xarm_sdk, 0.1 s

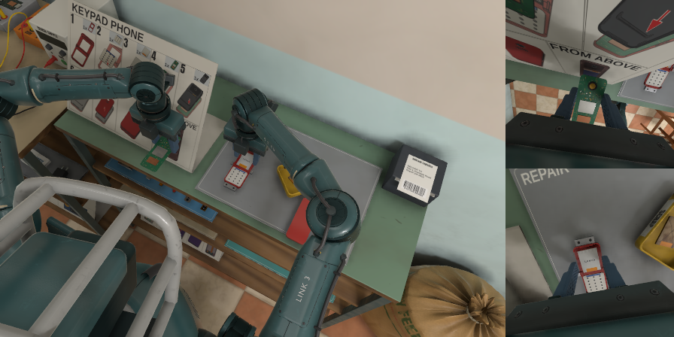R 522 28 34, 1 0 -100, 1 -100 0, 44. L 418 200 104, 0 0 -100, 1 -100 0, 44. Base. Camera 81 -171 826, 46 18 -87, 46 -88 6
right.set_servo_cartesian([521.9, 27.8, 33.9, -179.9, -0.8, 0.7])
right.set_gripper_position(340)
left.set_servo_cartesian([418.4, 200.4, 103.6, -179.9, 0.0, 0.4])
left.set_gripper_position(343)
base.move(0.0, 0.0, 0.0)

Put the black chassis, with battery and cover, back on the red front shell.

right.set_servo_cartesian([510.9, 4.0, 57.9, -179.9, -0.8, 0.6])
left.set_servo_cartesian([419.0, 157.0, 103.6, -180.0, -0.1, 0.4])
left.set_gripper_position(274)
base.move(-0.1, -0.1, 0.0)
